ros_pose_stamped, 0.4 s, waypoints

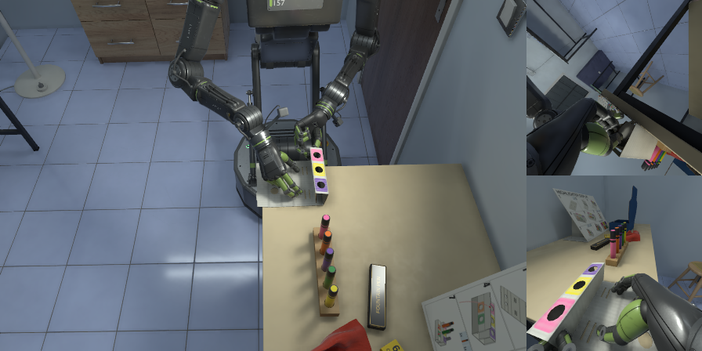R 512 -21 16, 7 60 -79, 100 -2 8, 68, tips 20 10 125, 24 91 126, 8 94 125, -10 40 65, -21 39 59. L 438 28 42, 100 0 0, 0 93 37, 0, tips 17 -41 123, 22 -54 125, 6 -50 123, -10 -43 55, -22 -42 50. Base. Camera 1172 -109 967, -58 0 -81, 3 100 -3
right_pose: {position: {x: 0.5115, y: -0.0209, z: 0.0162}, orientation: {x: -0.667, y: -0.673, z: -0.253, w: 0.198}}
right_gripper: {position: 0.0678}
right_thumb: {thumb_x: 0.0202, thumb_y: 0.0095, thumb_z: 0.1246}
right_index: {index_x: 0.0237, index_y: 0.0907, index_z: 0.1257}
right_middle: {middle_x: 0.0082, middle_y: 0.0939, middle_z: 0.1251}
right_ring: {ring_x: -0.0096, ring_y: 0.0405, ring_z: 0.0650}
right_little: {little_x: -0.0209, little_y: 0.0388, little_z: 0.0586}
left_pose: {position: {x: 0.4378, y: 0.0280, z: 0.0416}, orientation: {x: 0.135, y: 0.693, z: 0.132, w: 0.696}}
left_gripper: {position: 0.0000}
left_thumb: {thumb_x: 0.0172, thumb_y: -0.0412, thumb_z: 0.1234}
left_index: {index_x: 0.0218, index_y: -0.0535, index_z: 0.1250}
left_middle: {middle_x: 0.0055, middle_y: -0.0496, middle_z: 0.1232}
left_ring: {ring_x: -0.0100, ring_y: -0.0432, ring_z: 0.0555}
left_little: {little_x: -0.0218, little_y: -0.0418, little_z: 0.0504}
base: {forward: 0.0000, left: 0.0000, turn_left: 0.000}

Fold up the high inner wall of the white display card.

right_pose: {position: {x: 0.5074, y: -0.0212, z: 0.0045}, orientation: {x: -0.668, y: -0.675, z: -0.242, w: 0.200}}
right_gripper: {position: 0.0721}
right_thumb: {thumb_x: 0.0149, thumb_y: 0.0027, thumb_z: 0.1240}
right_index: {index_x: 0.0236, index_y: 0.0902, index_z: 0.1257}
right_middle: {middle_x: 0.0060, middle_y: 0.0909, middle_z: 0.1257}
right_ring: {ring_x: -0.0097, ring_y: 0.0406, ring_z: 0.0648}
right_little: {little_x: -0.0206, little_y: 0.0388, little_z: 0.0586}
left_pose: {position: {x: 0.4380, y: 0.0340, z: 0.0416}, orientation: {x: 0.121, y: 0.695, z: 0.119, w: 0.698}}
left_gripper: {position: 0.0005}
left_thumb: {thumb_x: 0.0088, thumb_y: -0.0675, thumb_z: 0.1088}
left_index: {index_x: 0.0198, index_y: -0.0385, index_z: 0.1179}
left_middle: {middle_x: 0.0055, middle_y: -0.0426, middle_z: 0.1193}
left_ring: {ring_x: -0.0101, ring_y: -0.0435, ring_z: 0.0553}
left_little: {little_x: -0.0214, little_y: -0.0418, little_z: 0.0504}
base: {forward: -0.0002, left: 0.0003, turn_left: 0.000}
